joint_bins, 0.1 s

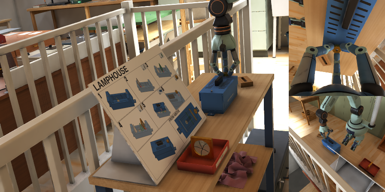R joints -1 20 100 0 51 14, 470 7 94, -1 0 -100, 97 -23 -1, 19, tips 0 -17 146, 15 9 146, -15 9 146. Torso joints 188. Base. Camera 12 1350 521, 50 -80 -33, -87 -48 -13

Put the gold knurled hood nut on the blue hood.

128 128 128 128 128 169 7 128 128 128 128 128 128 128 128 128 128 128 128 128
